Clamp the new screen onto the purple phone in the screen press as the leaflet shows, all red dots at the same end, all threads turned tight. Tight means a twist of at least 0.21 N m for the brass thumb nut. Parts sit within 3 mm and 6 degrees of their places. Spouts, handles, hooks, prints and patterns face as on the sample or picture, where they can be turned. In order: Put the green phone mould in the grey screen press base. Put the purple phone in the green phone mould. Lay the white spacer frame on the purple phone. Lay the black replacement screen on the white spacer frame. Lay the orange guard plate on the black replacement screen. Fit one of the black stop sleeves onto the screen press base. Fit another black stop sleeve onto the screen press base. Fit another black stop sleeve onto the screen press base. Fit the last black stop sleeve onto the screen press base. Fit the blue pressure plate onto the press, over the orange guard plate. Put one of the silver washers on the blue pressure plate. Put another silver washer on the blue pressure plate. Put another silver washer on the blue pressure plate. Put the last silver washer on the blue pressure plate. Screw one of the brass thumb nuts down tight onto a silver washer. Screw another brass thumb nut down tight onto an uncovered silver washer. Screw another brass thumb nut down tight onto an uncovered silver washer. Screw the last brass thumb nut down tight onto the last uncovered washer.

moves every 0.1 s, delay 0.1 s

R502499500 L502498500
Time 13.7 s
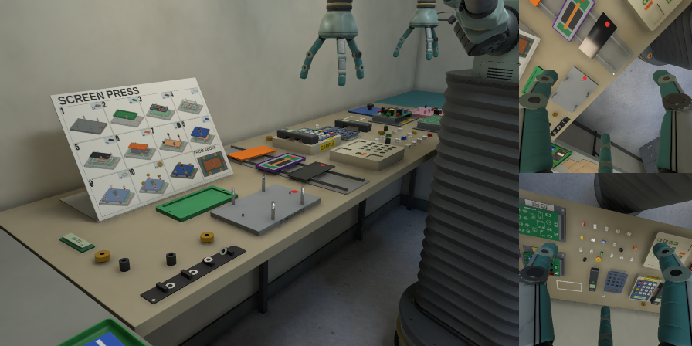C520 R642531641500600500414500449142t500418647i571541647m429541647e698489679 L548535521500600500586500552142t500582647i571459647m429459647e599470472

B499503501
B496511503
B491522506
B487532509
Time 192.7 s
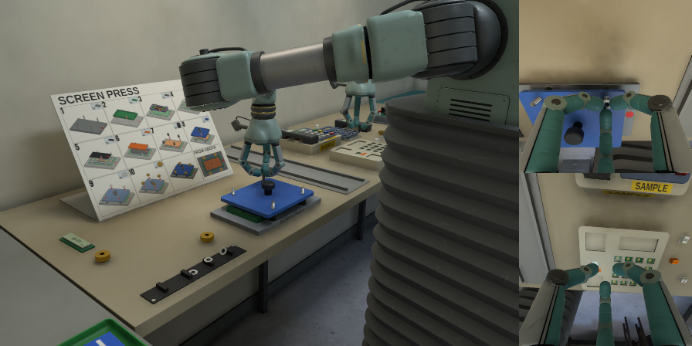C520 R578579582500600500592500539025t500480647i518510647m482510646e648507573 L504594506500600500519500598010t500515632i511494632m490495631e481528440

hold
hold
Li498502498
hold
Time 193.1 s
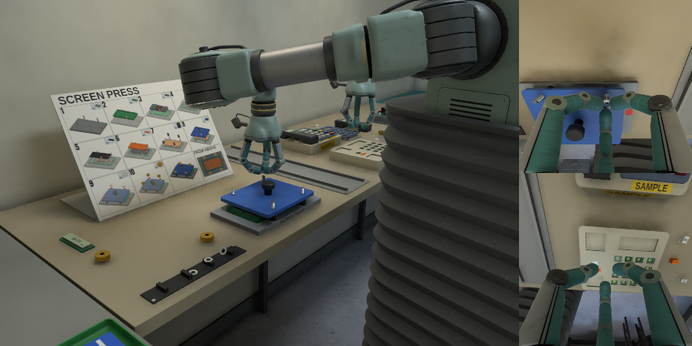C520 R578579582500600500592500539025t500480647i518510647m482510646e648507573 L504593506500600500519500598009t500515632i510494633m491495630e481527440

L501499499
L502502497
L503505496
L502507496500499501500
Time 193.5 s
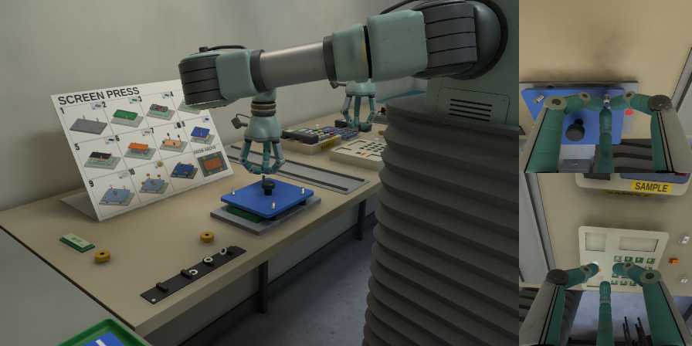C520 R578579582500600500592500539025t500480647i518510647m482510646e648507573 L504594506500600500519500598009t500515632i510494632m491495630e481527439

L502507497
L501505499
hold
L501502499
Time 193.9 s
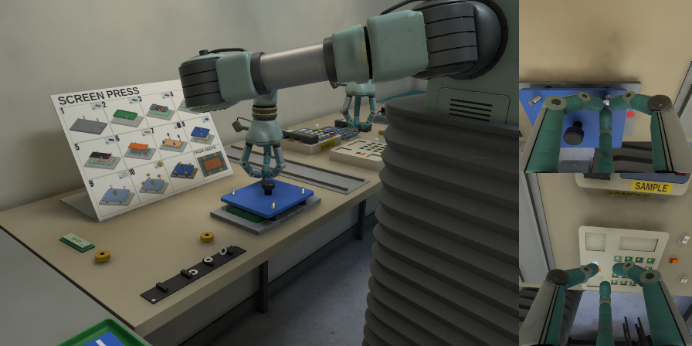C520 R578579582500600500592500539025t500480647i518510647m482510646e648507573 L504595505499600500518500598009t500515632i510494632m491495630e481528439

hold
Li498504498
Lt500498500m501500500
L501500498i497505498m502501500
L501496498
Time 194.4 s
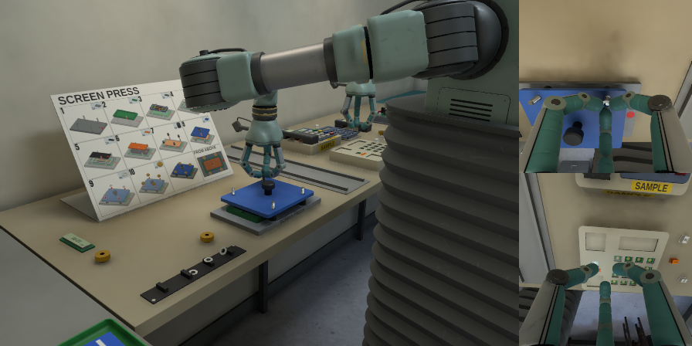C520 R578579582500600500592500539025t500480647i518510647m482510646e648507573 L504595505499600500518500598009t500515631i510494632m491495630e481528439

L501491498t500498499
L501491499
Lt500498499i499503498m499499501
Lm498499501
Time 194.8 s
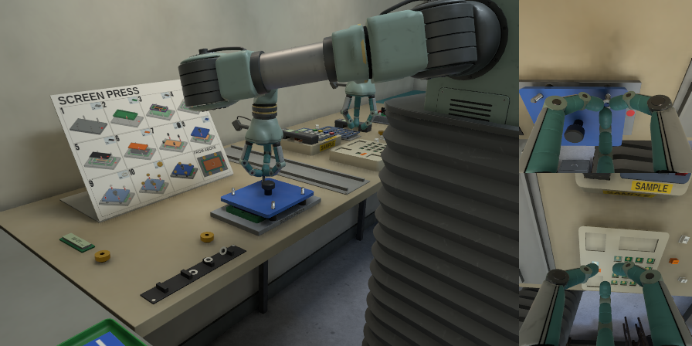C520 R578579582500600500592500539025t500480647i518510647m482510646e648507573 L504594505499600500518500598007t500515632i510494632m493496630e481527439

L501497499
hold
hold
L500502500500501499500
L499505500
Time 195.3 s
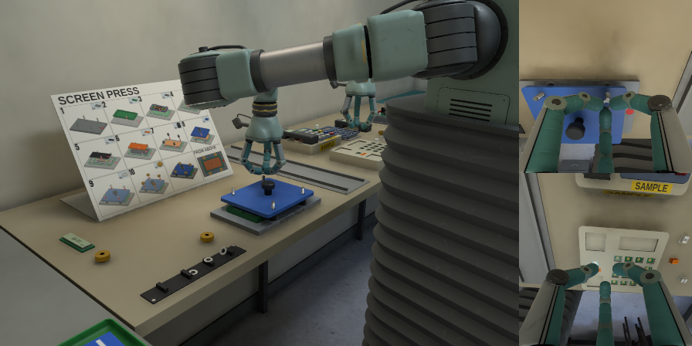C520 R578579582500600500592500539025t500480647i518510647m482510646e648507573 L504593505499600500518500598009t500515632i510494632m491495631e480527439

L499507500
L500507500
L500504500501500500500
L501502499
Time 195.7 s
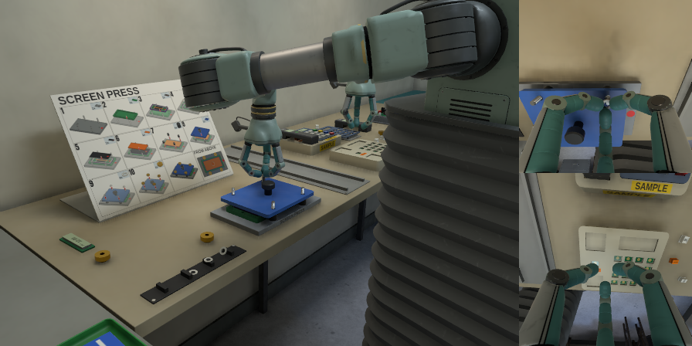C520 R578579582500600500592500539025t500480647i518510647m482510646e648507573 L504595505500600500519500598009t500515632i510494632m491495631e481528439

Li498504498m500501500
Lt500498499i497504498m501501500
Li497504497
hold
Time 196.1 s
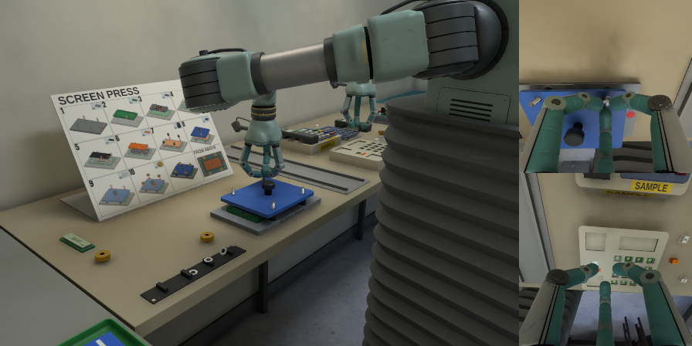C520 R578579582500600500592500539025t500480647i518510647m482510646e648507573 L504595505500600501519499598008t500515632i510494632m492496630e481528439

L501500499i497505497
L501496499
L501491499
L501490499i498504498
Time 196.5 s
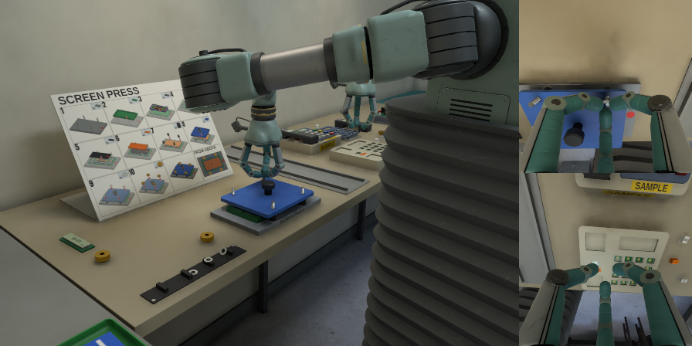C520 R578579582500600500592500539025t500480647i518510647m482510646e648507573 L504595505500600501519499598008t500515632i510494632m493496630e481528439

Lt500499500i499503499m499499501
hold
hold
Lt500498499
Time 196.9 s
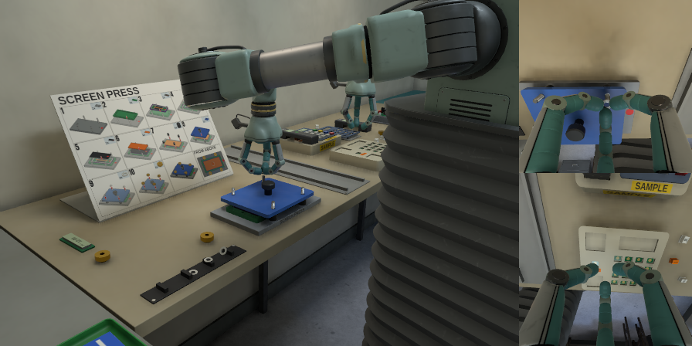C520 R578579582500600500592500539025t500480647i518510647m482510646e648507573 L504593505500600501519499598008t500515633i510494632m492495631e480527439

hold
hold
L501502500
L502505500499500500500
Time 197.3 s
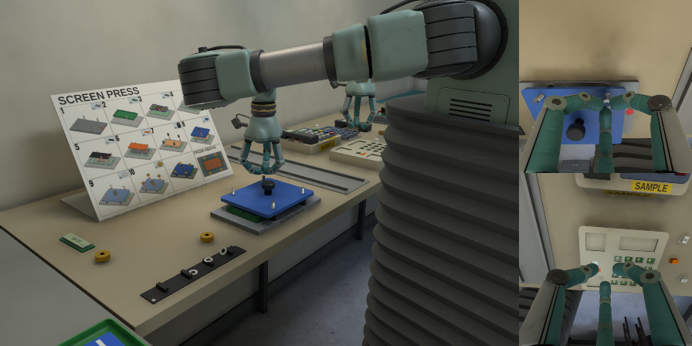C520 R578579582500600500592500539025t500480647i518510647m482510646e648507573 L504593505500600500519499598008t500515633i510494632m492495631e480527439

L502508500
L502507500
hold
L501502499
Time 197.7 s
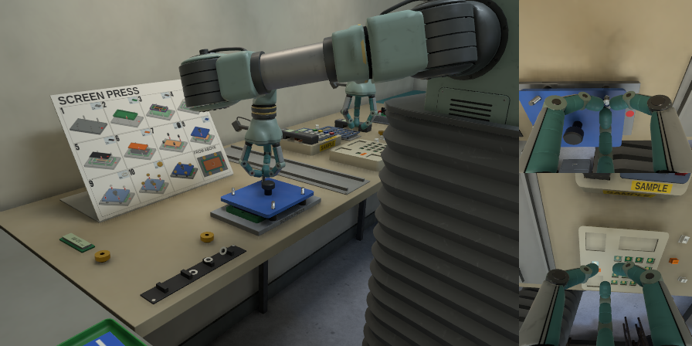C520 R578579582500600500592500539025t500480647i518510647m482510646e648507573 L504595506500600500519500598008t500515633i510494632m492495631e481528440

hold
hold
hold
L500501499
L500504499
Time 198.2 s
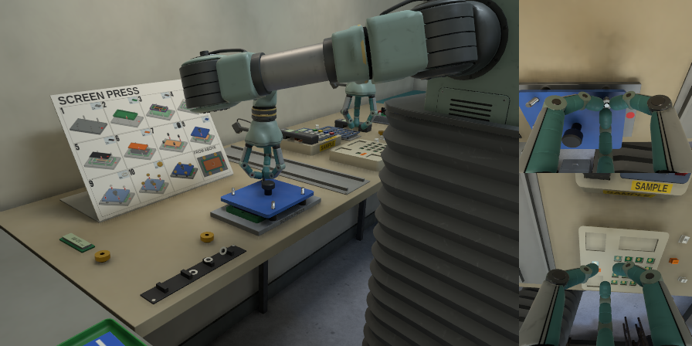C520 R578579582500600500592500539025t500480647i518510647m482510646e648507573 L504596506500600500519500598008t500515633i510494632m492495631e481528440

L501506499
L501507499
hold
hold
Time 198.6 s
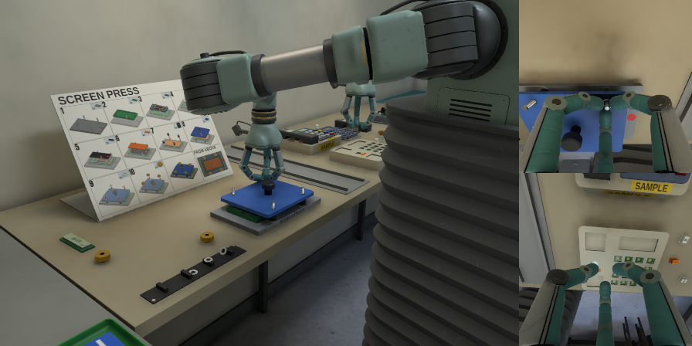C520 R578579582500600500592500539025t500480647i518510647m482510646e648507573 L504598505500600499519500598008t500515633i510494632m492495631e481530440

hold
hold
Li499502499
Lt500499500i500501500
Lt500501500i501500500
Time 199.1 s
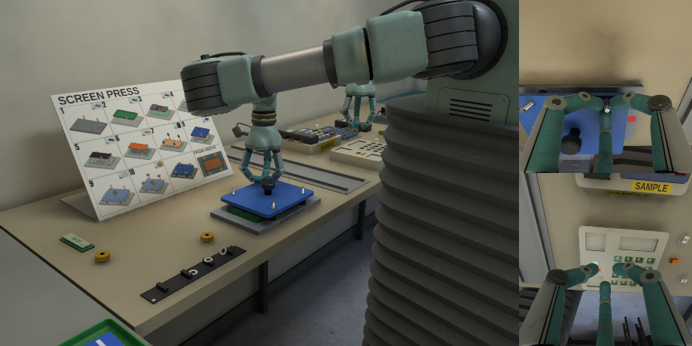C520 R578579582500600500592500539025t500480647i518510647m482510646e648507573 L504599505500600500519500598008t500515633i510494632m492495631e481530439

Lt500503500i502499500m498499500
Lt500504500i503498500m496498500
L501499499t500508500i508495500m490494501
Lt500505500
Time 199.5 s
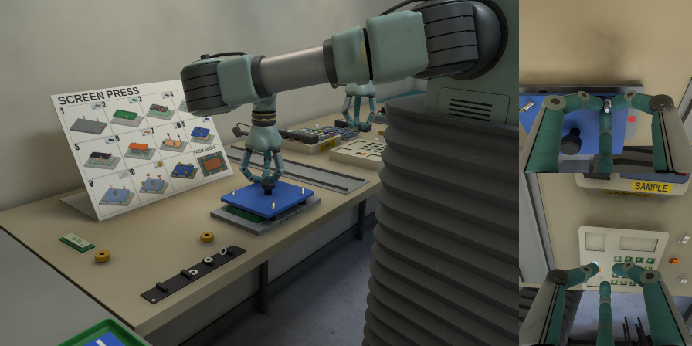C520 R578579582500600500592500539025t500480647i518510647m482510646e648507573 L504599506500600500519500598014t500519633i513493633m489494631e481530439

Lm493496501
hold
Li501499500
L500497500
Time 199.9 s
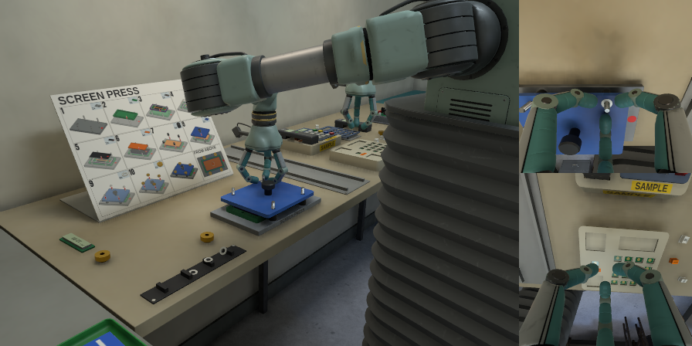C520 R578579582500600500592500539025t500480647i518510647m482510646e648507573 L504599505500600500519500598029t500523633i519489633m481489632e481530439

L501487500
L500475498
L497461489
L492455477
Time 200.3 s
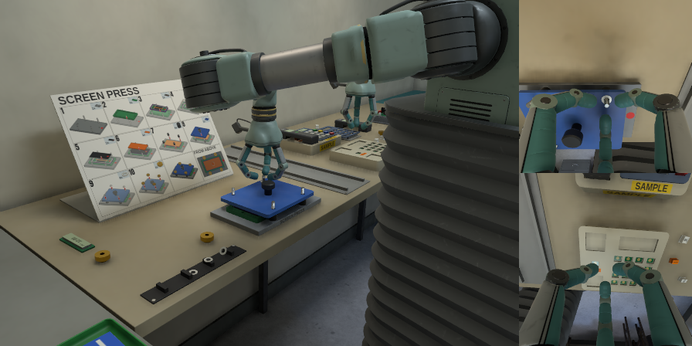C520 R578579582500600500592500539025t500480647i518510647m482510646e648507573 L504593505500600500519500598029t500523633i519489633m481489632e480527439

L485462460
L480476446499500499500
L476489436
L474495432
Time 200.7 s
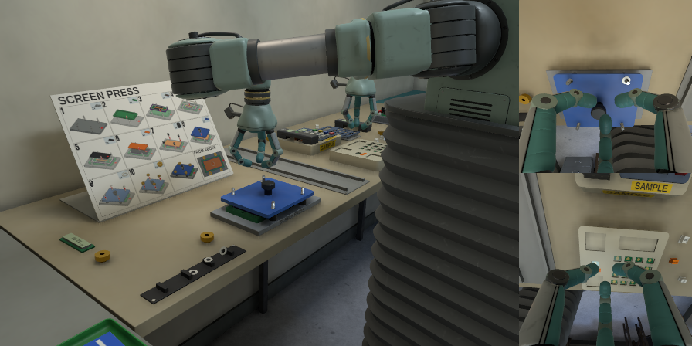C520 R578579582500600500592501539025t500480647i518510647m482510646e648507573 L498584491501600499519500598029t500523633i519489633m481489632e477520424

L474498431499500499500
L474499431498500499500
L474499431
L474498431498500499500
